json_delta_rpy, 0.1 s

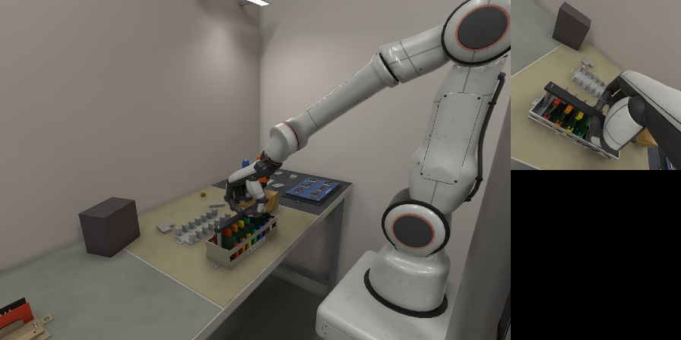R 503 69 102, -1 1 -100, 99 11 -1, 4, tips 24 49 154, 25 84 156, 9 64 89, -15 60 80, -31 59 72. Base. Camera -31 611 494, 64 -71 -30, -74 -67 -1

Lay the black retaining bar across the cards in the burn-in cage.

{"arm": {"grip": 0.00}}
